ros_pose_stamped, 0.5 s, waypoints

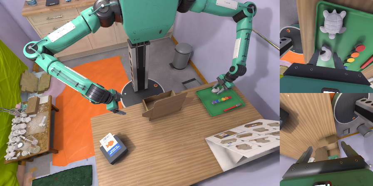R 475 -269 184, 0 49 -87, -99 14 8, 100. L 490 446 18, 1 -27 -96, 100 2 0, 47. Base. Camera 874 -264 896, -52 14 -84, 30 95 -3
right_pose: {position: {x: 0.4752, y: -0.2694, z: 0.1836}, orientation: {x: -0.626, y: 0.737, z: 0.194, w: 0.166}}
right_gripper: {position: 0.1001}
left_pose: {position: {x: 0.4901, y: 0.4456, z: 0.0181}, orientation: {x: 0.692, y: 0.709, z: -0.093, w: 0.097}}
left_gripper: {position: 0.0472}
base: {forward: 0.0000, left: 0.0000, turn_left: 0.000}

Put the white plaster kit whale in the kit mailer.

right_pose: {position: {x: 0.4765, y: -0.2686, z: 0.1839}, orientation: {x: -0.626, y: 0.737, z: 0.194, w: 0.165}}
left_pose: {position: {x: 0.4903, y: 0.4462, z: 0.0188}, orientation: {x: 0.692, y: 0.709, z: -0.092, w: 0.099}}
left_gripper: {position: 0.0356}
base: {forward: 0.0000, left: -0.0001, turn_left: 0.000}
